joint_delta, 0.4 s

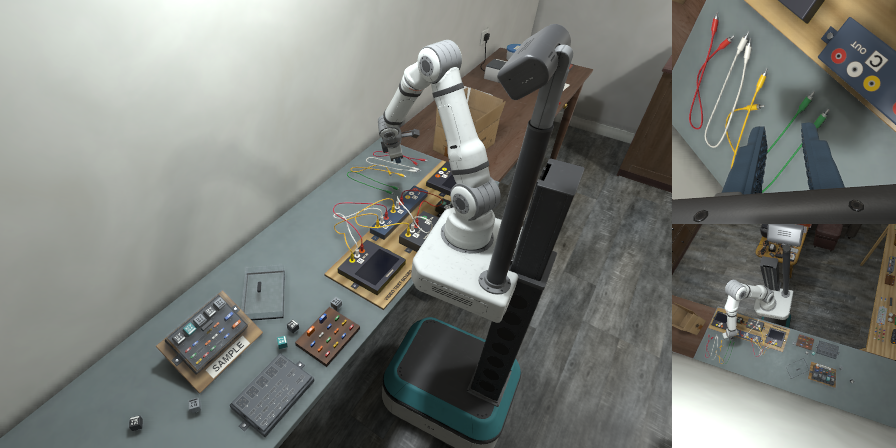R joints 26 26 125 -63 28 -5, 446 -288 208, 3 -48 -88, -57 71 -41, 27. Torso joints 599. Base. Camera -178 1125 1279, 40 -61 -68, -85 -52 -4

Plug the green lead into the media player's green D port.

R465626369627676457500 B500500500
